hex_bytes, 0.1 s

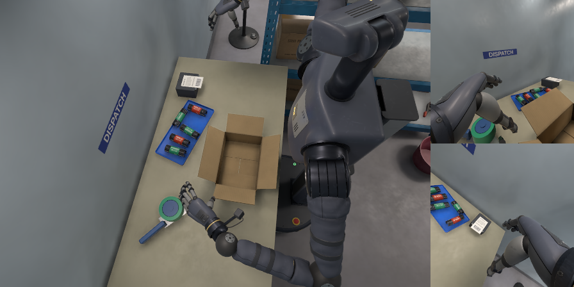R -9 765 909, 0 100 0, -99 0 11, 96, tips 15 -12 123, 21 106 124, 4 106 125, -13 107 122, -28 104 102. L -118 908 217, -13 68 72, 79 51 -34, 96, tips 15 12 123, 21 -106 124, 4 -106 125, -13 -107 122, -28 -104 102. Base. Camera 1164, -6 91 42, 100 7 0

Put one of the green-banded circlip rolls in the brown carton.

80080080080080080000080080080080080080080080080080080080080080080081D8B27DB78181E805000800800800800800800800800800800800800800800800800800800
